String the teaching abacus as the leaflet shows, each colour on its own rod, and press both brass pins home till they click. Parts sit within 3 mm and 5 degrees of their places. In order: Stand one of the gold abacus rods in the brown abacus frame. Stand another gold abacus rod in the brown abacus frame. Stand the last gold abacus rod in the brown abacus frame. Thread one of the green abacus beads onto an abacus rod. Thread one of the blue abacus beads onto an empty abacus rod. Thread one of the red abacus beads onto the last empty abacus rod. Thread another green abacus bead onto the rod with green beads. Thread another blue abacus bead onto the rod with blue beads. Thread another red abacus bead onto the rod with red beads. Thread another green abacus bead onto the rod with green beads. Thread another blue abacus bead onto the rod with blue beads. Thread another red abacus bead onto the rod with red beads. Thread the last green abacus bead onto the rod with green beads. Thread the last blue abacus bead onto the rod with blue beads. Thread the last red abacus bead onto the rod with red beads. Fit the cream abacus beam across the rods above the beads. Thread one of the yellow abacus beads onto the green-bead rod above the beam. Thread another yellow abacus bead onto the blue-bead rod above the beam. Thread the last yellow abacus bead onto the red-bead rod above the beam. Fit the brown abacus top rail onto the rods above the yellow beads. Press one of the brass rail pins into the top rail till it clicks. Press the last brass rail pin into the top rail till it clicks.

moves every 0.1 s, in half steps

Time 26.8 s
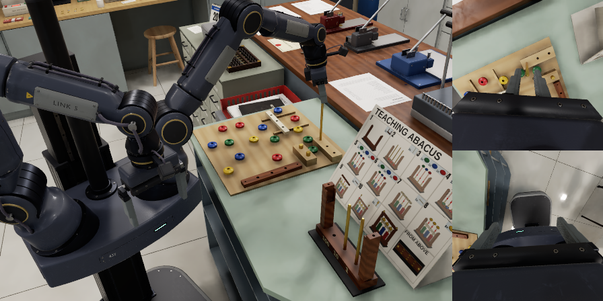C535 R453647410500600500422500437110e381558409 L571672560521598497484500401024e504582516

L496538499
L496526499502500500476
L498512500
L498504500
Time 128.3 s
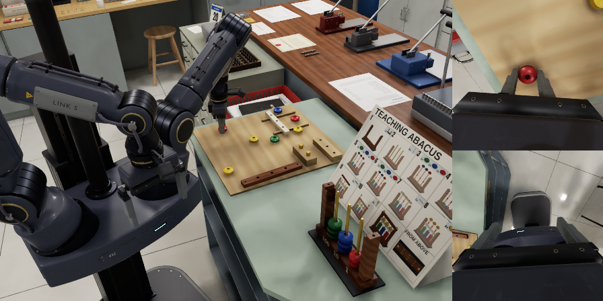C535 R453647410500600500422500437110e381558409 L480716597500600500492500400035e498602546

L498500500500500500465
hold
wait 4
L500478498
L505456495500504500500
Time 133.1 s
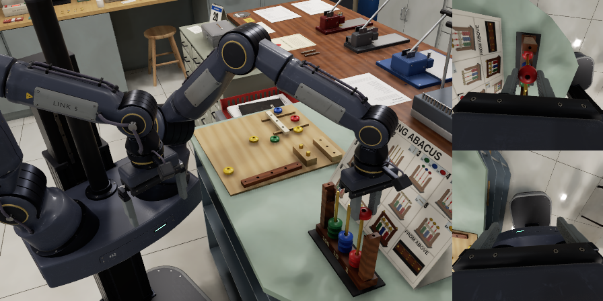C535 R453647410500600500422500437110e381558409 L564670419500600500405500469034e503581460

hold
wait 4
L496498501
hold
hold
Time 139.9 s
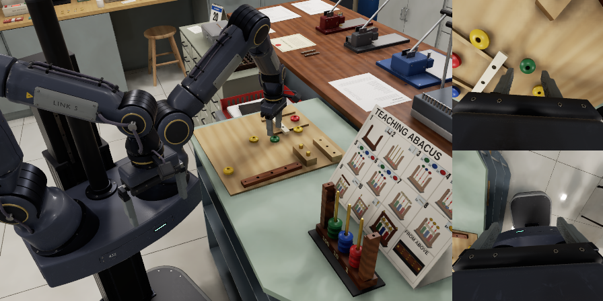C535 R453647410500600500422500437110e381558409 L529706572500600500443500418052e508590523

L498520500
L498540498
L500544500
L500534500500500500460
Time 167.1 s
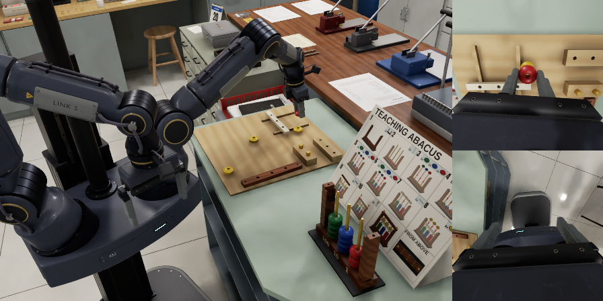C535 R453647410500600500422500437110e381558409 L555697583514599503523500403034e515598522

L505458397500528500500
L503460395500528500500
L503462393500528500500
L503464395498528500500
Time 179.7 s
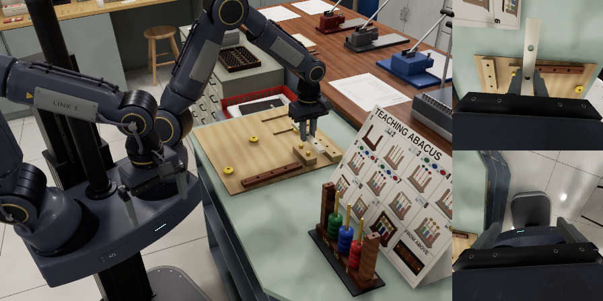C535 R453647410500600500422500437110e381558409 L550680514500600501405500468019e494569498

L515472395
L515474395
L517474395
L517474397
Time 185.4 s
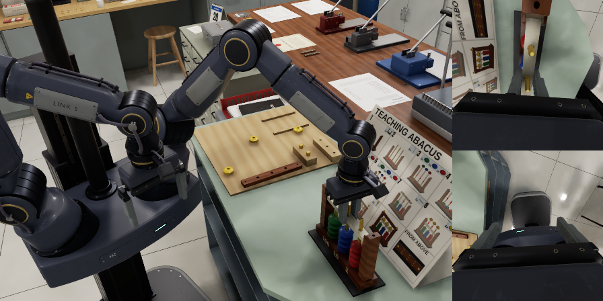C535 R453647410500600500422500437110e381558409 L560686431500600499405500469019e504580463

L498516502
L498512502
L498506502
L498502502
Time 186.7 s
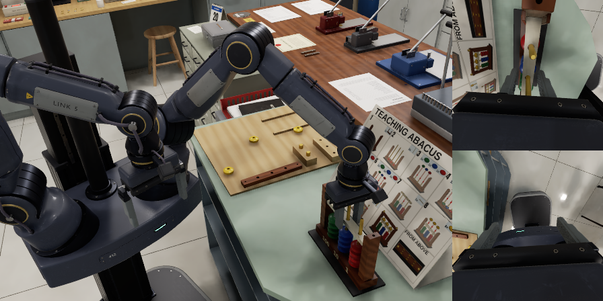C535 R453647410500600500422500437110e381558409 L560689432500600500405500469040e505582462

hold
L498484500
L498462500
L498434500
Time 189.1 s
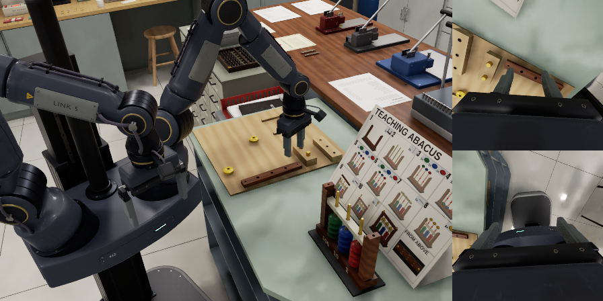C535 R453647410500600500422500437110e381558409 L538690516500600500429500429052e494569498

L460528599502484500500
L457526600502484500500
L456524598500484500500
L454522598500484500500
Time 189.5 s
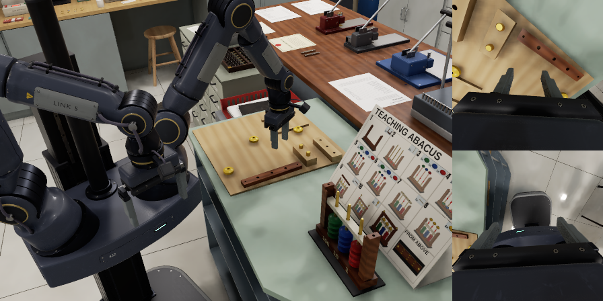C535 R453647410500600500422500437110e381558409 L529696538500600500438500421052e498573505

L451522599500484500500
L452520597502484498500
L448518595502486500500
L449516591500488500500
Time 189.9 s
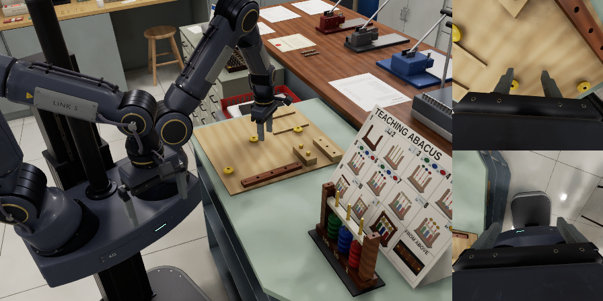C535 R453647410500600500422500437110e381558409 L518701559500600500448500415052e501580516

L452516583500488500500
L461516567500490500500
L476518537
L487516516502498498500
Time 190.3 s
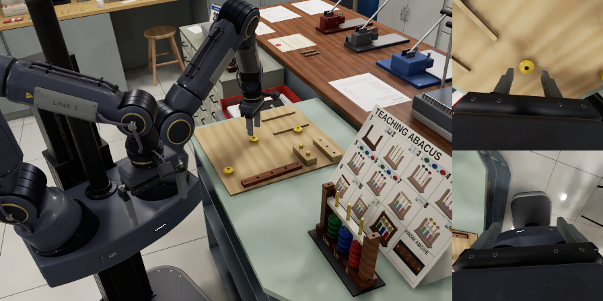C535 R453647410500600500422500437110e381558409 L510705574500600499454499411052e502586525

hold
L496500499
L498498500
hold
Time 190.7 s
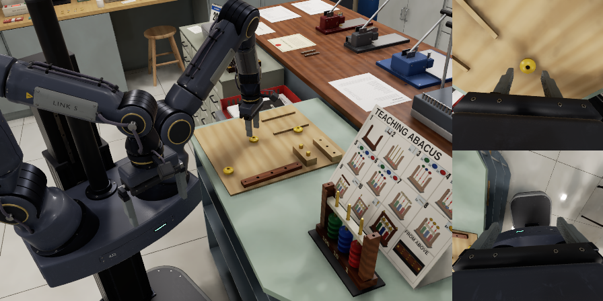C535 R453647410500600500422500437110e381558409 L509706574500600500454501411052e502586526

L498510500
L498530498
L498542498
L498540498
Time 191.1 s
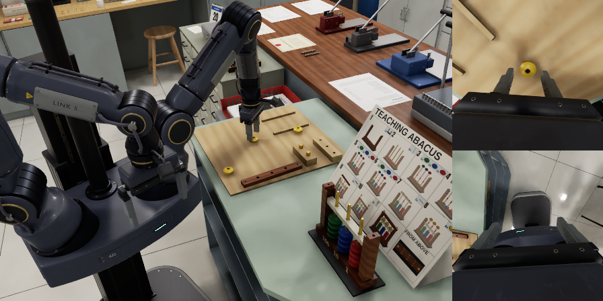C535 R453647410500600500422500437110e381558409 L510712574500600500454500411052e504590529

L498528500500500500460e517524509
L498514500500500500460e512516502
L500504498500500500460e504506501
L498500500
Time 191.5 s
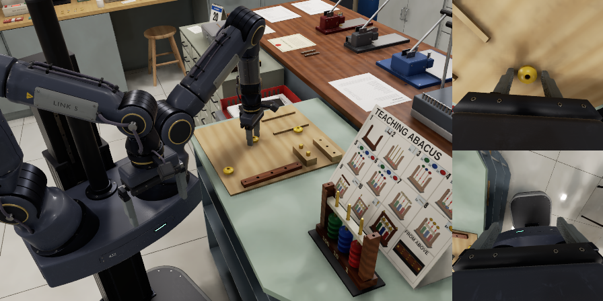C535 R453648410500600500422500437110e381558409 L510716574500600500454500411052e506593530

hold
L498498500500500500461
hold
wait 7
L500500498
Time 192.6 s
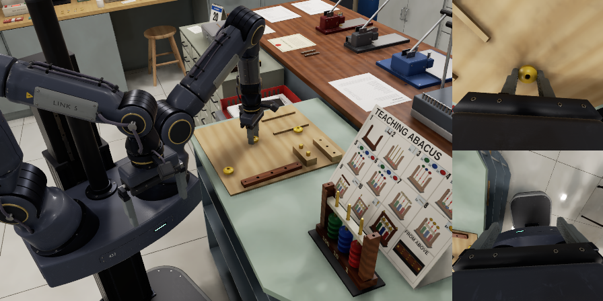C535 R453647410500600500422500437110e381558409 L510716574500600500454500411035e506593530

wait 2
L498498500
hold
L498496500
L500478498
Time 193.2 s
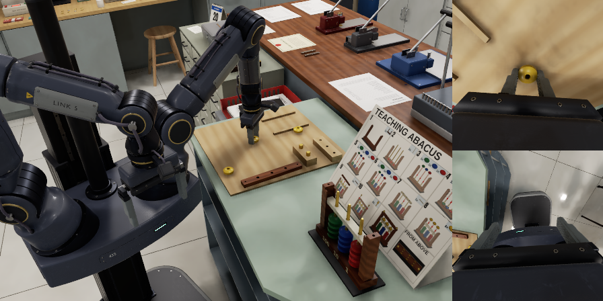C535 R453647410500600500422500437110e381558409 L510716574500600500454500411035e506593530

L503454494500502500500
L518436479500508500500
L535428461500512500500
L550432443500512500500
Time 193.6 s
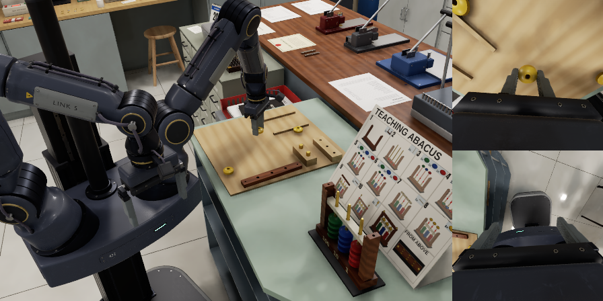C535 R453647410500600500422500437110e381558409 L515702568500600501449501414035e503584522

L556444430498512500500
L559454423498514500500
L558460420500516500500
L555462414500516500500
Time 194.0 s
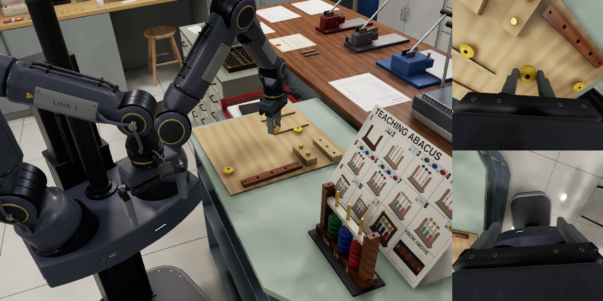C535 R453647410500600500422500437110e381558409 L529692551500600500440500420035e499575510

L550466415500516500500
L549468413500516500500
L548468406498518500500
L541468407498518500500
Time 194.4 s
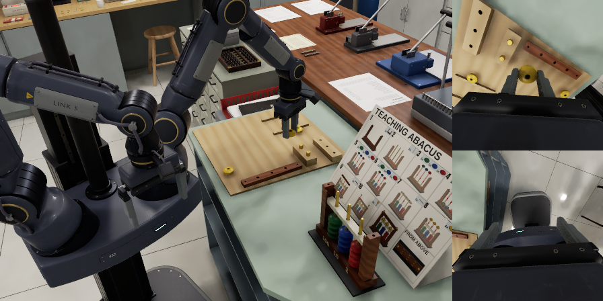C535 R453647410500600500422500437110e381558409 L539685531500600500430500429035e495570503

L542468405500518500500
L538470405500516500500
L534470402498518500500
L530470402498518500500
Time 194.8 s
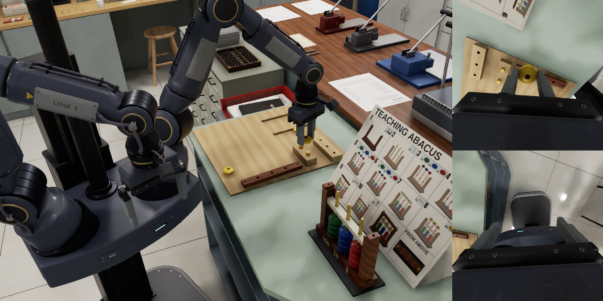C535 R453647410500600500422500437110e381558409 L548679510500600500421500439035e492568499

L529470399500518500500
L525470399500516500500
L520472402498516500500
L517472397498518500500
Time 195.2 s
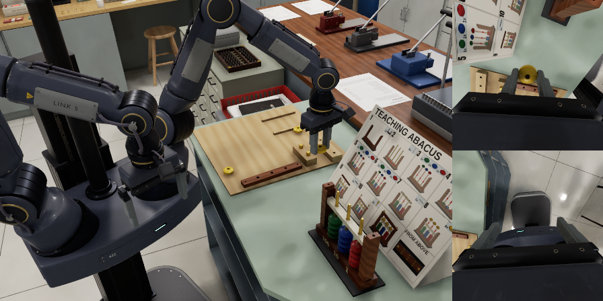C535 R453647410500600500422500437110e381558409 L554673488500600500414500449035e492567494

L512472399500516500500e505500466
L509472394500516500500
L507474396498516500500
L503476397498514498500
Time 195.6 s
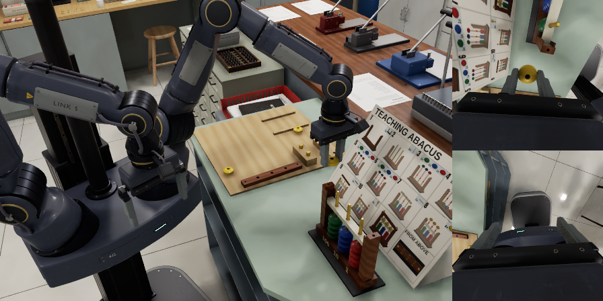C535 R453648410500600500422500437110e381558409 L557667465500600500408500460035e493567487

L499480396500514500500
L495490404500512500500
L493502418498510500500
L493516446498508500500
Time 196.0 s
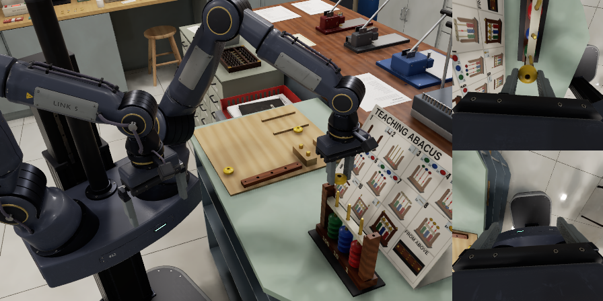C535 R453647410500600500422500437110e381558409 L556667446500600500405500468035e495570479

L494524475
L495516493
hold
hold
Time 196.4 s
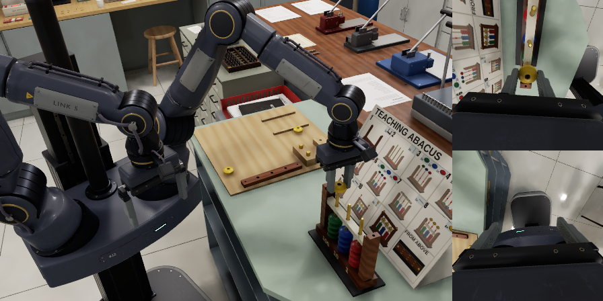C535 R453647410500600500422500437110e381558409 L556670444500600500405500469035e497571476

hold
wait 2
L498506502
L497516504
L498522502
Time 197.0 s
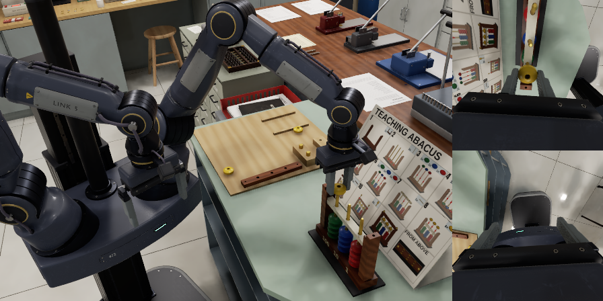C535 R453647410500600500422500437110e381558409 L556672444500600500405500469035e497571476

L498524500
L498534502
L498544502
L498540500
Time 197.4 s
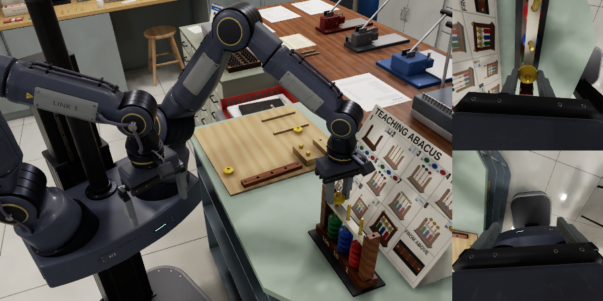C535 R453647410500600500422500437110e381558409 L556681444499600500405499469035e500574474

L496528499500500498517
L496514501
hold
hold
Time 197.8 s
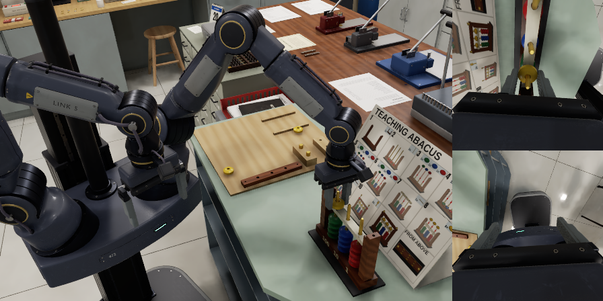C535 R453647410500600500422500437110e381558409 L556684444500600500405500469043e502575473

hold
hold
hold
hold
L498474500
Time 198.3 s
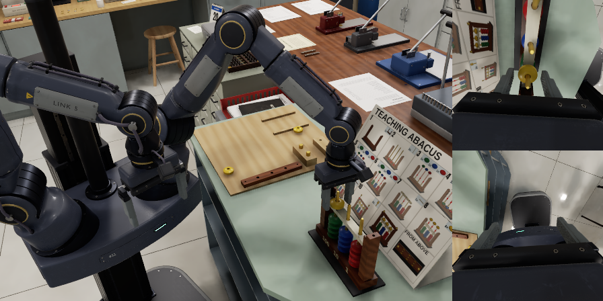C535 R453647410500600500422500437110e381558409 L556683444500600500405500469052e502575473

L498448502
L495426507502496500500
L492416515502490500500
L484438536502486500500
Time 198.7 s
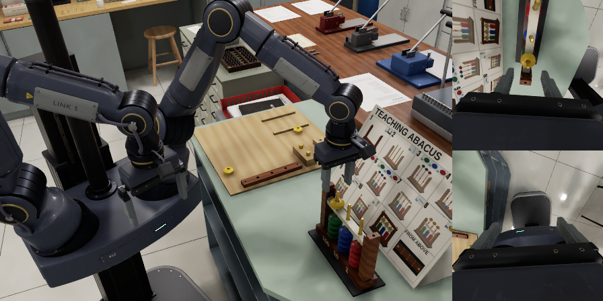C535 R453647410500600500422500437110e381558409 L555670446500600501406500466052e496570477

L473470556504484503500
L461508575504482503500
L454532584504480503500
L447546589504478503500
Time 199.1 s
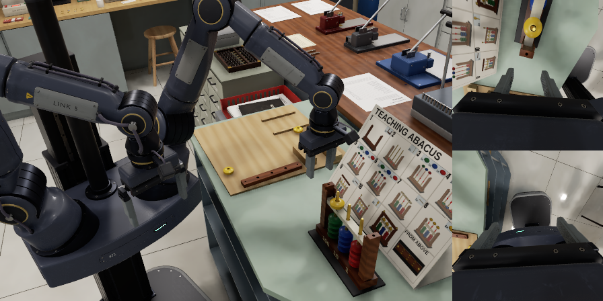C535 R453647410500600500422500437110e381558409 L546671463498600503413500451052e490566486

L448550583504476503500
L444554582506474503500
L442554582506476503500
L440552581504476503500
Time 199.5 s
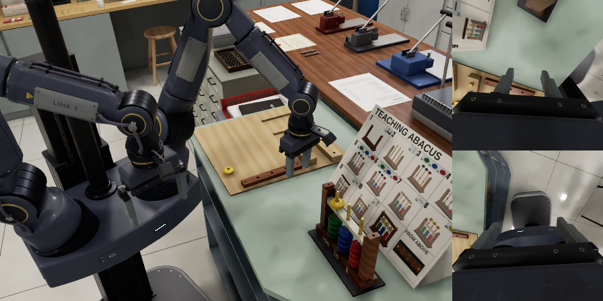C535 R453647410500600500422500437110e381558409 L534683481495600506423500436052e488565491

L438550581504474503500
L435548578504474503500
L433544576504474503500
L429542578503474505500
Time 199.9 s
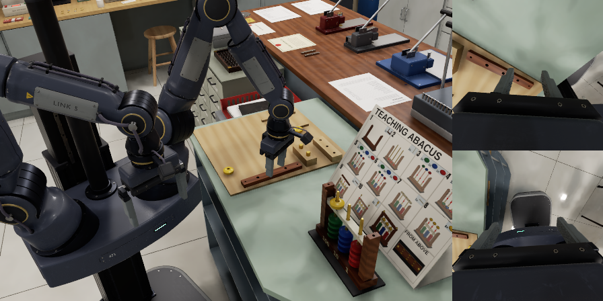C535 R453647410500600500422500437110e381558409 L520694498491599506438500422052e489566494

L429536576503476505500
L425532575504476503500
L421528574504478503500
L417522574503478505500
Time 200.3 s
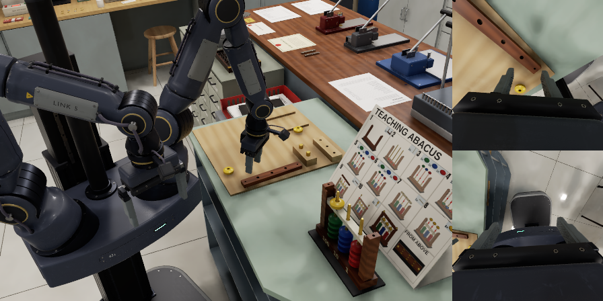C535 R453647410500600500422500437110e381558409 L503701515487599507452500412052e492568498

L413516571503478505500
L417512563501480504500
L426508555502484502500
L448510536502490502500
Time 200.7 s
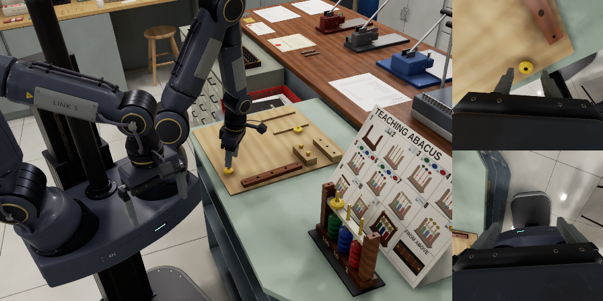C535 R453647410500600500422500437110e381558409 L487704527484599506465500406052e492570507

L473514516502496502500
L489512506
hold
hold
hold
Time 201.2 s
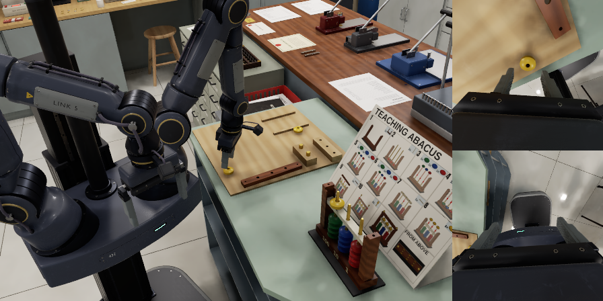C535 R453647410500600500422500437110e381558409 L485706529483598506466500406052e495572509

L498518500
L498540500
L498544502
L498536500500498498460
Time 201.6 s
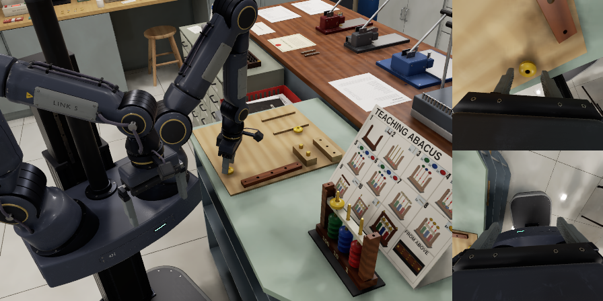C535 R453647410500600500422500437110e381558409 L485713529483598506466500406052e501578514

L498522498500498498460
L498508500500500500460
L498500500500502500460
L498498500500500500465
